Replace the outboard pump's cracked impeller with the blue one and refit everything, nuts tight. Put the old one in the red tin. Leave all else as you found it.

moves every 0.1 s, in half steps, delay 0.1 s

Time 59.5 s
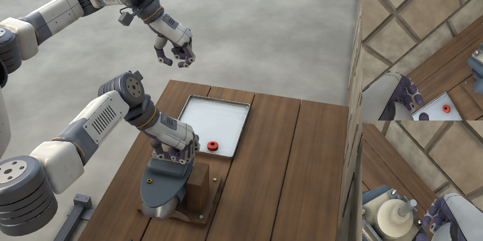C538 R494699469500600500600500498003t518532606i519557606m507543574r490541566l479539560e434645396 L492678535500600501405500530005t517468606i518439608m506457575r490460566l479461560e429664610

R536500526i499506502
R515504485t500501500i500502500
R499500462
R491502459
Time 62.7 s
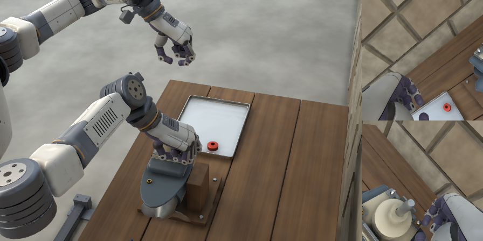C538 R492699469501600499600499500005t519533606i518562608m507543574r490541566l479539560e433646394 L492679537500600501405500530005t517468606i518439608m506457575r490460566l479461560e428664610

R527500544t498500500
R540500533i500501500
R532502496
R505500456t500501500
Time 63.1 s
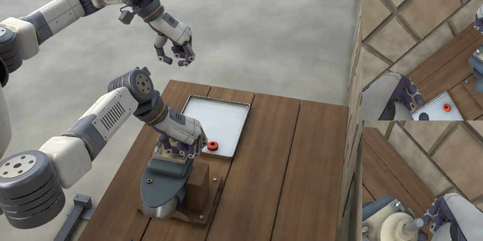C538 R498699474500600500600500501005t518532607i518561608m507543574r490541566l479539560e435646397 L492680539500600500405500530005t517468606i518439608m506457575r490460566l479461560e428664610

R473502454
R460504477
R473504512t491497500
R497500546t498499500
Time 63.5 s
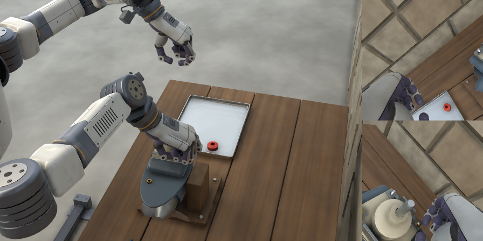C538 R492699469501600500600499500005t518533606i518562608m507543574r490541566l479539560e433646394 L492679537500600501405500530005t517468606i518439608m506457575r490460566l479461560e428664610

R527500542
R534504528i501496499
R515502491
R488500477t503500500
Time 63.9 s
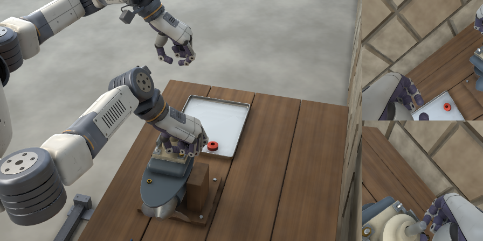C538 R497699474500600500600500501005t516532606i518561608m507543574r490541566l479539560e435646398 L492679538500600500405500530005t517468606i518439608m506457575r490460566l479461560e428664610

R489500481t502500500
hold
R500500500t499500500
Rt499500500
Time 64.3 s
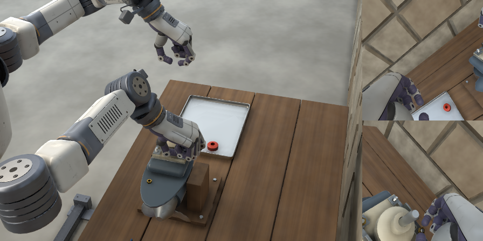C538 R495699472500600500600500501004t518533606i518561608m507543574r490541566l479539560e434646396 L492679538500600500405500530005t517468606i518439608m506457575r490460566l479461560e428664610

hold
hold
hold
R487500487
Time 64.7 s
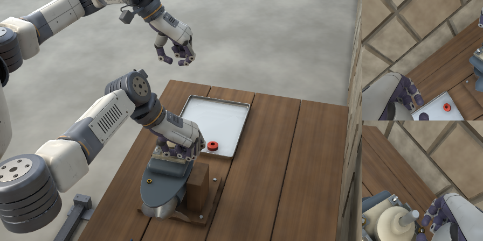C538 R495699471500600500600500501004t517533606i518561608m507543574r490541566l479539560e434646396 L492679538500600500405500530005t517468606i518439608m506457575r490460566l479461560e428664610

R474500480500500502500
R480500505
R497500540
R523500542
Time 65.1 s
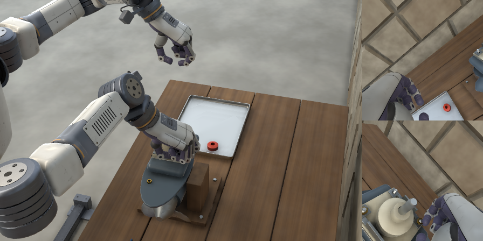C538 R493698471500600500600500499006t517533606i517565609m507543574r490541566l479539560e434646395 L492679537500600501405500530005t517468606i518439608m506457575r490460566l479461560e428664610

R538504527
R531502482i500498499
R507500453t502500500
R481502455
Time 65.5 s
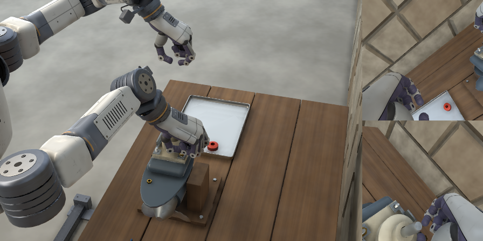C538 R497698472499600500600501502005t524532607i518561608m507543574r490541566l479539560e434647396 L492679539500600500405500530005t517468606i518439608m506457575r490460566l479461560e428664610

R464504474t495501500
R471502516502500500500t496501499i500501500
R491500547
R521500543t499500500
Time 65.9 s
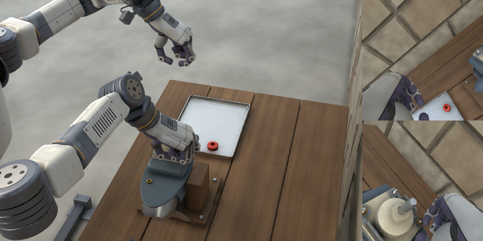C538 R493698471500600501600500499007t517533606i517565609m507543574r490541566l479539560e434646395 L492679537500600501405500530005t517468606i518439608m506457575r490460566l479461560e428664610

R538502523i501496499
R532500478i500497499
R509500453t502501500
R479502457
